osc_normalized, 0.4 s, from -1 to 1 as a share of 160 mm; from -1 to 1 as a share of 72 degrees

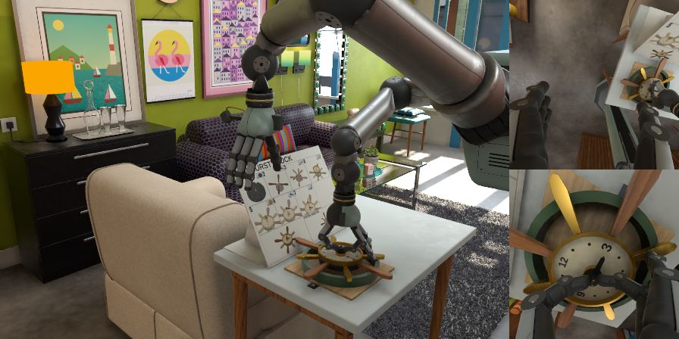R 423 62 57, -2 2 -100, -90 -43 1, 9, tips 0 -15 127, 23 79 144, 0 12 129, -23 89 140. L 477 365 351, 0 0 -100, 9 -100 0, 126, tips 0 76 145, 23 -74 147, 0 -74 147, -23 -74 147. Base. Camera -109 1091 640, 61 -74 -29, -77 -64 1

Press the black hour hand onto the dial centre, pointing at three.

[0.001, 0.001, -0.017, 0.000, 0.000, 0.000, 1.00, 0.000, -0.008, 0.007, 0.000, 0.000, 0.000, 0.000, -0.010, -0.005, 0.000, 0.000, 0.000, 0.000, 0.000, 0.000, 0.000, 0.000, 0.000, -1.00, 0.000, 0.000, 0.000, 0.000, 0.000, 0.000, 0.000, 0.000, 0.000, 0.000, 0.000, 0.000, 0.000, 0.000, 0.000]
